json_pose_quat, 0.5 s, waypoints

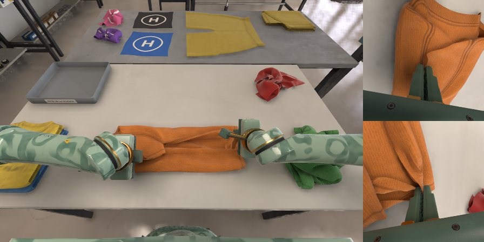R 456 -201 32, 65 0 -76, 76 0 65, 3. L 362 151 38, 38 1 -93, 93 1 38, 3. Base. Head 0 54. Camera 159 0 515, 59 0 -81, 0 -100 0
{"right": {"position": [0.456, -0.201, 0.032], "rotation": [0.242, 0.664, 0.663, 0.246], "gripper": 0.003}, "left": {"position": [0.362, 0.151, 0.038], "rotation": [0.133, 0.691, 0.697, 0.138], "gripper": 0.003}, "base": [0.000, 0.000, 0.000], "head": [-0.001, 0.943]}

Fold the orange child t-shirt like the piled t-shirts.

{"right": {"position": [0.453, -0.201, 0.035], "rotation": [0.243, 0.664, 0.663, 0.246], "gripper": 0.016}, "left": {"position": [0.360, 0.151, 0.041], "rotation": [0.127, 0.692, 0.698, 0.132], "gripper": 0.016}}
